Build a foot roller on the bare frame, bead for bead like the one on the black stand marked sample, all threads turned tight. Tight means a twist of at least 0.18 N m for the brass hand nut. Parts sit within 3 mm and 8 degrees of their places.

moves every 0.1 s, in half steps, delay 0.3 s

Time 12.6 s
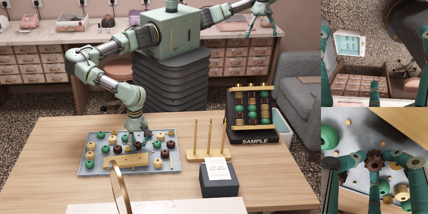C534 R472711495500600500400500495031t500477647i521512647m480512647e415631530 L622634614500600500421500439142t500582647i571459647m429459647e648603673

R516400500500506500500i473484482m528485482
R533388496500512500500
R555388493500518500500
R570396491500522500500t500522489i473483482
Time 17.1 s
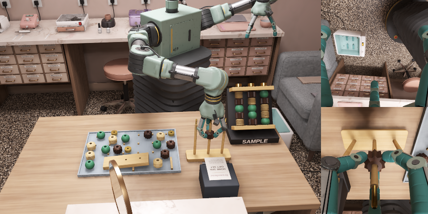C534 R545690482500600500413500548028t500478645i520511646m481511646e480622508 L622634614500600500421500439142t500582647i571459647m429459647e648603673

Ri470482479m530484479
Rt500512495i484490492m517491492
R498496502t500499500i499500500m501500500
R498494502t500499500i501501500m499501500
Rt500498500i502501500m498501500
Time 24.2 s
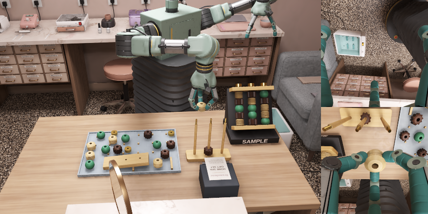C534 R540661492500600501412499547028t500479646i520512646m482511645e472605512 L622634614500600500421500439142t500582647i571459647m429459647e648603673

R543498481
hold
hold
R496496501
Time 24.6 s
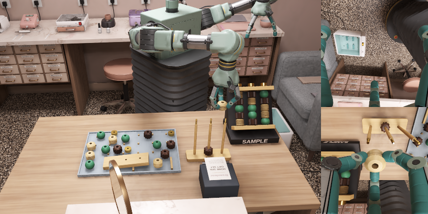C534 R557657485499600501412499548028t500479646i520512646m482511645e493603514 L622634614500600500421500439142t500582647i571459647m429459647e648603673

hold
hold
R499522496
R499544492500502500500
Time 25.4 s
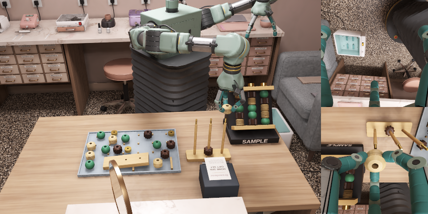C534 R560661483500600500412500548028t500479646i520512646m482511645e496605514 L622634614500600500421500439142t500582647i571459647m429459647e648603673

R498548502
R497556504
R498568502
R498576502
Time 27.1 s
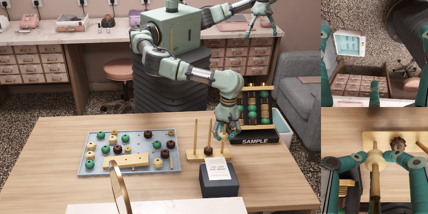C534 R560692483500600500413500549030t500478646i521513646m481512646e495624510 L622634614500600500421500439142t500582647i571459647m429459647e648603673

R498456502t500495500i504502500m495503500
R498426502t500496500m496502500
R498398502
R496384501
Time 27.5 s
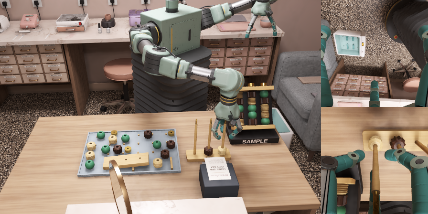C534 R560690483500600500413500549040t500472646i525515646m477514646e495623510 L622634614500600500421500439142t500582647i571459647m429459647e648603673

R492376503
R481378506500502500500
R454394512
R423416516500504500500
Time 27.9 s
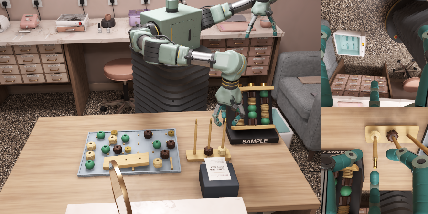C534 R560671482500600500413500549045t500469646i527515646m474515646e495613512 L622634614500600500421500439142t500582647i571459647m429459647e648603673

R398452523
R384484525500504500500
R379514526502504502500m499500500
R382532525502504502500
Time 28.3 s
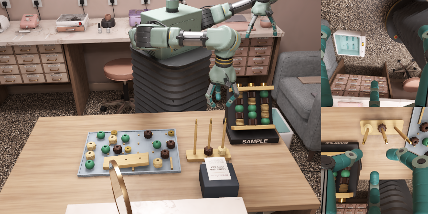C534 R550652485501600500413501550045t500469646i527515646m474515646e488600514 L622634614500600500421500439142t500582647i571459647m429459647e648603673

R390548526502504500500
R394558524500504500500
R400568523500504500500
R406576522502504500500
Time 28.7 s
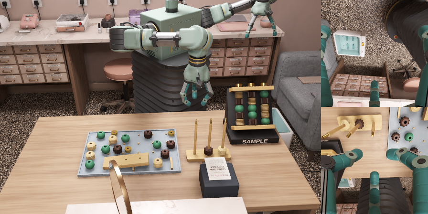C534 R528655489500600500415500552046t500469646i527515646m473515646e465601514 L622634614500600500421500439142t500582647i571459647m429459647e648603673

R415582521502506500500
R421590520
R429596517500504502500
R438602514
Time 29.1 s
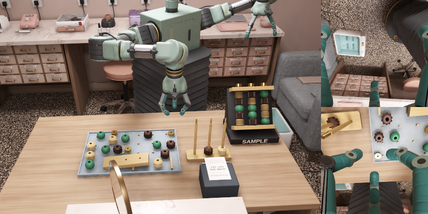C534 R509669493501600500416500554046t500469646i527515646m473515646e444610516 L622634614500600500421500439142t500582647i571459647m429459647e648603673

R452598512500504500500
R466586510
R481554508
R493522505
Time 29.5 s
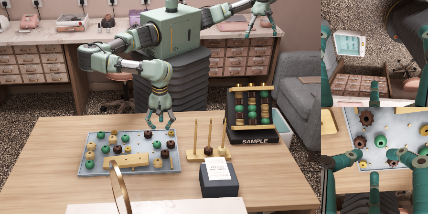C534 R496688496500600500417500556046t500469646i527515646m473515646e431621519 L622634614500600500421500439142t500582647i571459647m429459647e648603673

hold
hold
R500496502
R500506502
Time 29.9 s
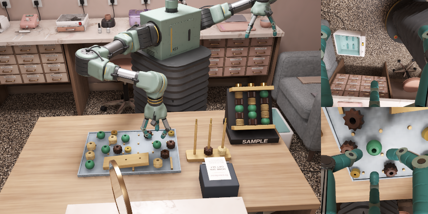C534 R493698497500600500418500557046t500469646i527515646m473515646e428626521 L622634614500600500421500439142t500582647i571459647m429459647e648603673

R500524500
R500540500
R500546502
R500544502
R500540502
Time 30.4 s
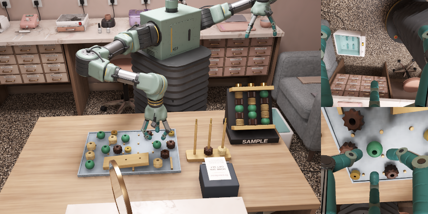C534 R493701496500600500418500558046t500469646i527515646m473515646e428627521 L622634614500600500421500439142t500582647i571459647m429459647e648603673

R500530502
hold
R500502502
hold
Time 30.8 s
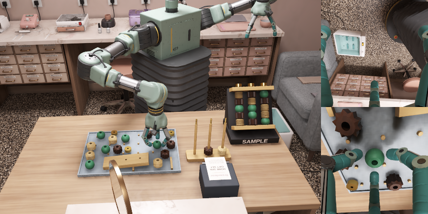C534 R493710496500600501418500557046t500469646i527515646m473515646e429630520 L622634614500600500421500439142t500582647i571459647m429459647e648603673

hold
R500498502t500508500i493496500m507496500
R500500502t500503499i497498499m503499499
R500498502t500512496i485491494m515491494
Rt500504500i497498500m503498500
Rt500498501i502501501m498501501
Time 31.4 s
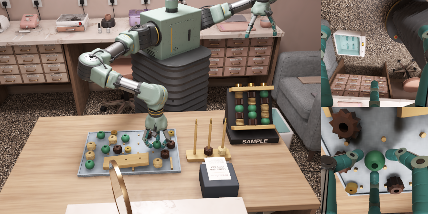C534 R493711496500600500418500557039t500473646i524514646m476514646e430631520 L622634614500600500421500439142t500582647i571459647m429459647e648603673

R500498502t500509497i488493495m512493495
Rt500521489i474485484m526485484
R498496502t500523488i472484481m528484482
R498490502i472485481
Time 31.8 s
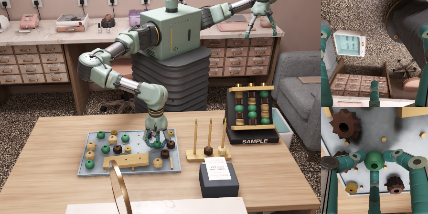C534 R493711496500600500418500557033t500475646i521512646m479512646e430631520 L622634614500600500421500439142t500582647i571459647m429459647e648603673

R500478502t500522488i472485481m527484482
R500454502i471484481m527484481
R502430502t500523488i471484480m528483481
R512408498500498500500t500524487i469483478m530482479e508464497
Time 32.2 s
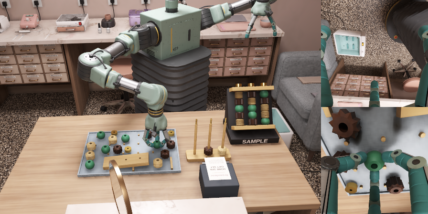C534 R493710496500600500418500557027t500478645i519510645m482511644e430631520 L622634614500600500421500439142t500582647i571459647m429459647e648603673

R525396493500496502500m530482478e521456491
R540392487500494502500e539452483
R552396485500494502500e551452479
R563402480500494500500e564448476
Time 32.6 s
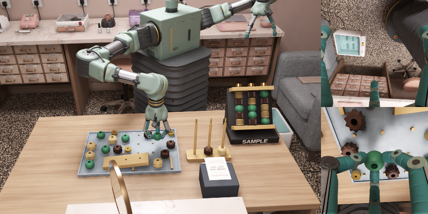C534 R495697496500600500418500557027t500478645i519510645m482511644e429627520 L622634614500600500421500439142t500582647i571459647m429459647e648603673

R569408479500494500500
R574412477500494500500
R578416476500494500500
R582422475500494500500
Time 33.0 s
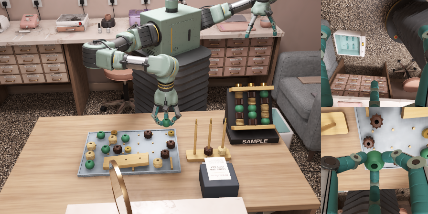C534 R505678492500600500416500554027t500478645i519510645m482511644e437618517 L622634614500600500421500439142t500582647i571459647m429459647e648603673

R582430473500494500500
R578448474
R568466477498496500500
R542484487
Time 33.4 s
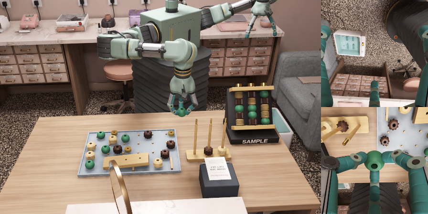C534 R520663487500600501414499550027t500478645i519510645m482511644e452608514 L622634614500600500421500439142t500582647i571459647m429459647e648603673

R517492496
hold
hold
hold
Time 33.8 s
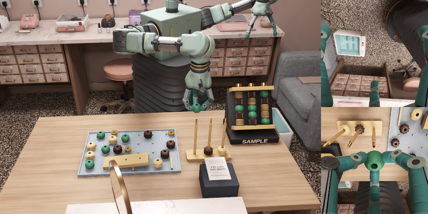C534 R532657483499600500412499548027t500478645i519510645m482511644e467603513 L622634614500600500421500439142t500582647i571459647m429459647e648603673

hold
R501520496
R501542492
R499552494
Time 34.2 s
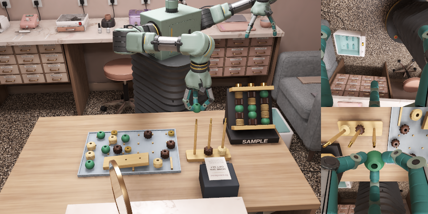C534 R531657483500600500412500548027t500478645i519510645m482511644e467603513 L622634614500600500421500439142t500582647i571459647m429459647e648603673

R498548498500500498500
R498542502
R498542502
R498546502
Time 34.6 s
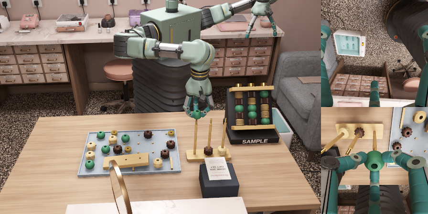C534 R532665482500600500412500548027t500478645i519510645m482511644e467607512 L622634614500600500421500439142t500582647i571459647m429459647e648603673

R498554502
R500566502
R500576502
R500576502
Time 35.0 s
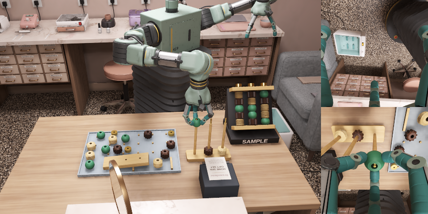C534 R532674482500600500412500548027t500478645i519510644m482511644e467612510 L622634614500600500421500439142t500582647i571459647m429459647e648603673

R497566504
R497540504
hold
Rm529481478
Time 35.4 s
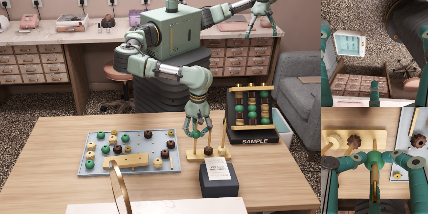C534 R532688482500600500412500548027t500478645i519510644m482511644e467620509 L622634614500600500421500439142t500582647i571459647m429459647e648603673

hold
R500498502
Rt500513494i482491491m516490491
R500496502t500501500i500500501m501500500
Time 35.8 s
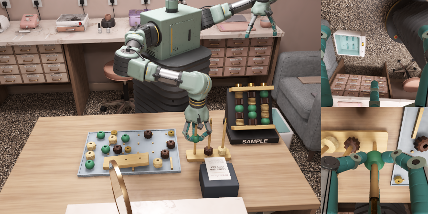C534 R532692482500600500412500548027t500478645i519510644m482511644e466623509 L622634614500600500421500439142t500582647i571459647m429459647e648603673

R500494502t500499500i501501500m499501500
R500492502t500498500i502501500m498501500
R498490502t500497500i502501499m497501500
R498488502t500496501i504502501m495502501
R498470502t500495501i504503501m495503501
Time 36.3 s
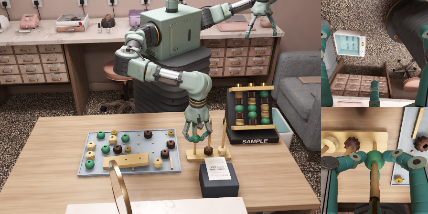C534 R532692482500600500412500548030t500477645i521511645m480512645e467622509 L622634614500600500421500439142t500582647i571459647m429459647e648603673

R498444502t500496501i504503501
R498414502t500497501m497502501
R498394502
R496386503t500499500
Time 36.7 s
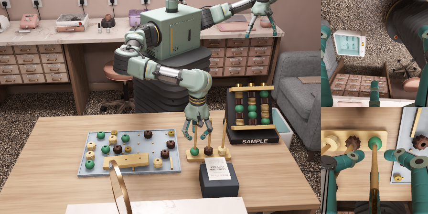C534 R532688482500600500412500548040t500472646i524514646m476514646e466621509 L622634614500600500421500439142t500582647i571459647m429459647e648603673

R489390507500496500500
R466414514500492500500
R434452524500488500500
R405492532502484502500
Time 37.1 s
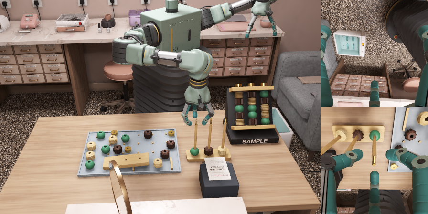C534 R531669482501600500412501548045t500470646i526515646m474515646e466612510 L622634614500600500421500439142t500582647i571459647m429459647e648603673

R392518536502482502500
R390532536500480500500
R392540538500478500500
R394544538500476500500
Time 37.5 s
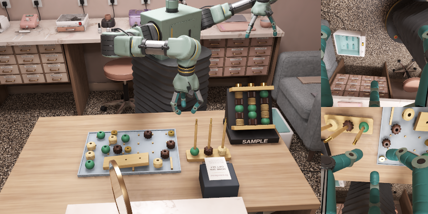C534 R518662486500600500408500540045t500469646i526515646m474515646e456606514 L622634614500600500421500439142t500582647i571459647m429459647e648603673

R396546539500476500500
R396548537500476500500
R396546537502474502500
R396546537502474502500
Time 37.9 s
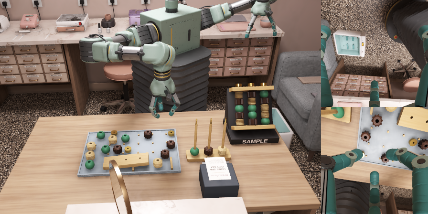C534 R498670493501600500404501526045t500469646i526515646m474515646e435613519 L622634614500600500421500439142t500582647i571459647m429459647e648603673

R396546537500474502500
R394546538500476500500
R394544538500476500500
R394542538500476500500e437570582
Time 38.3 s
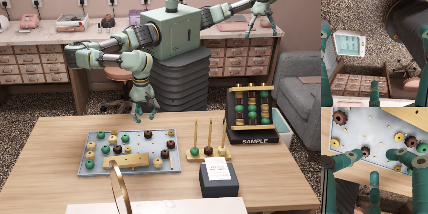C534 R478679500500600500400500510045t500469646i526515646m474515646e417623529 L622634614500600500421500439142t500582647i571459647m429459647e648603673

R394540538500476502500e447568584
R394540538500478502500
R394538538500480502500
R398536537500482502500
